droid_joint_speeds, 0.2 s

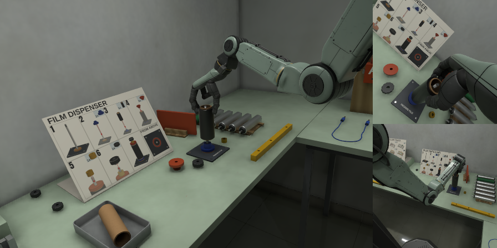R joints -30 21 87 16 -75 -26, 579 367 187, -1 0 -100, 55 83 -1, 50, tips 18 20 148, 31 89 150, 8 89 150, -13 51 67. Torso joints 801. Camera -444 449 538, 93 0 -37, -3 -100 -8

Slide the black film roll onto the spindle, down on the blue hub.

[0.00, -0.04, -0.22, 0.02, 0.25, -0.08, 0.70, 0.000, 0.000, 0.000, 0.000, 0.000, 0.000, 0.000, 0.000, 0.000, 0.000, 0.000, 0.000, 0.000]
